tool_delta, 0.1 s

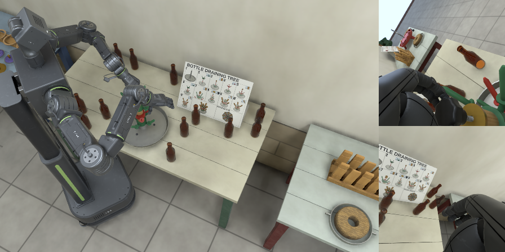R -147 1198 868, 0 100 0, 88 0 47, 81, tips 13 -10 103, 18 89 104, 3 90 105, -11 90 102, -24 88 86. L -309 1392 1117, 9 98 15, -80 -2 60, 32, tips 14 -17 104, 21 -62 105, 5 -60 105, -8 -36 47, -18 -36 43. Base. Camera 1727, -1 84 54, 100 1 0

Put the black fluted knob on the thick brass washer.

R500500500 L502500505501500500485t502479494i498513497m500509497r500500500l500500500 B500500500
